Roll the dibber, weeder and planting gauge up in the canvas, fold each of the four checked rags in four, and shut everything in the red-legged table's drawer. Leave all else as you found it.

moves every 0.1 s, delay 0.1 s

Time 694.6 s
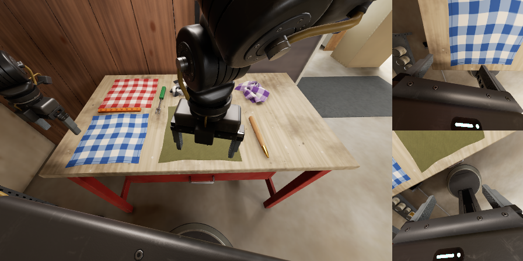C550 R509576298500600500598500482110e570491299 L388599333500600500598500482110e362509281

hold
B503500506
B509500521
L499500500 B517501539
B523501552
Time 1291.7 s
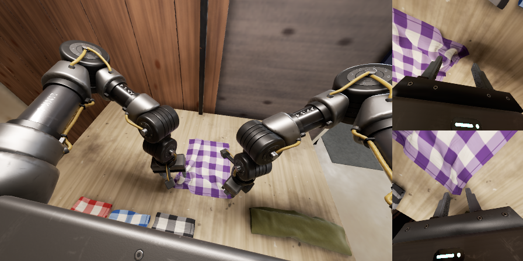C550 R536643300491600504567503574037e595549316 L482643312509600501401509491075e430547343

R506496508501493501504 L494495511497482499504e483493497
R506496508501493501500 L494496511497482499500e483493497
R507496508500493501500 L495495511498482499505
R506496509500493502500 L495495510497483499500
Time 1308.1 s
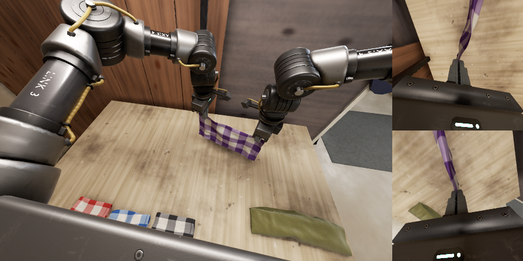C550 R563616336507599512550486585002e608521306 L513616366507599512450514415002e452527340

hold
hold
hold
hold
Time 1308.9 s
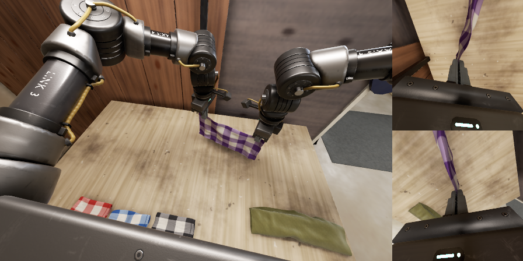C550 R563616336507599512550486585002e608521306 L513616366507599512450514415002e453527340

hold
hold
R500502500 L500502499
R500504499501500500500 L499505499501500500500
R499508498502500499500 L498508498502500499500
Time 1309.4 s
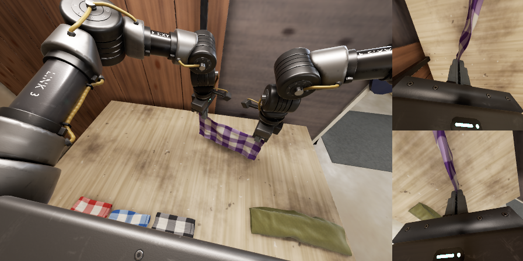C550 R563616336507599512550486585002e608522306 L513616365507599512450514415002e453527340

R498511496502500499500 L498511497
R496513493502500499500 L496512494502500498500
R494513490503500498500 L493513491503500498500
R491512485504500498500 L490512485504500498500
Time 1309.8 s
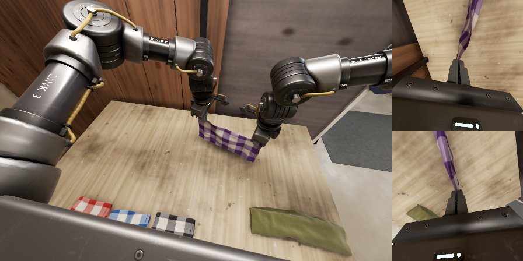C550 R562621334509599515550483585002e606525308 L511621364509598515450518415002e449530341

R488511481503500498500 L489511481503501498500
R487510478503501498500e483501508 L487510478503501498500
R486509476e478499508 L486510477502500499500
R486509476502500499500e474497508 L485510476502500499500
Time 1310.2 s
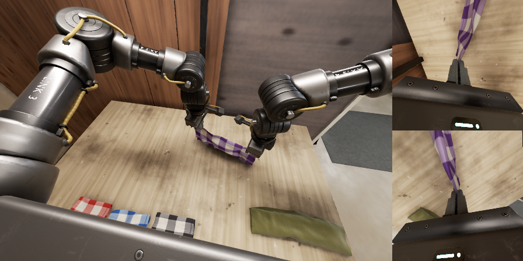C550 R557625326512597520550477584002e599526311 L507625356512597520450523416002e442533342

R486510477502500499500e469495508 L485510476502500499500
R488512478502500499500e470500508 L487512478
R488514479 L488514480
R489516481 L489516482500500500500
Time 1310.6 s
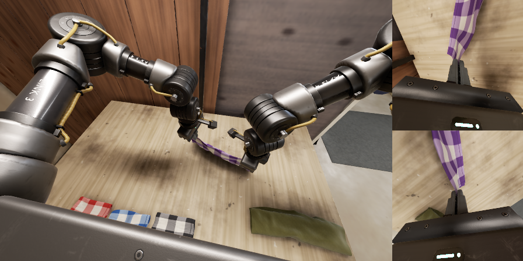C550 R552630317513597522549474583002e588527315 L501630346513597522451525417002e439536343

R490517483 L490517482e499508501
R491517483 L490517483e501508501
R490516483 L491516484e499513502
R490516484 L491516484e498515502
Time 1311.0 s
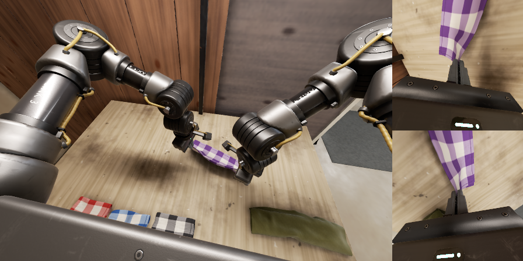C550 R547637309513597522549474583002e579533318 L497637339513597522451525417002e438540343

R491516485 L491516485e501513501
R493516486 L492516486e502514501
R493514487 L493514488e500513501
R493513489 L494513489
